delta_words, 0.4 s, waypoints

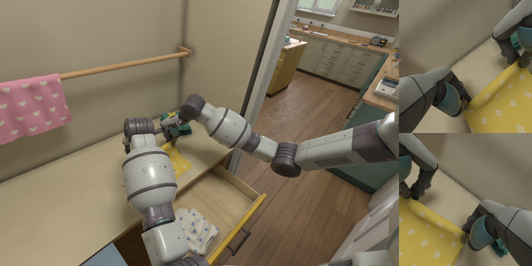R -62 643 735, 8 99 -7, -79 11 61, 0, tips 20 48 153, 31 63 155, 7 63 155. L -192 640 594, 8 99 -8, 66 -11 -74, 0, tips 17 -53 151, 31 -65 155, 6 -70 156. Base. Camera 1526, 7 61 79, 99 -12 0

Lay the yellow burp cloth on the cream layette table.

R left 22 down 25 away 18 tipnear 1 tipright 1t506537482i497472487m500487493 L left 21 down 26 away 18 tipnear 1 tipright 1t510467484i498526487m500514492 B500500500
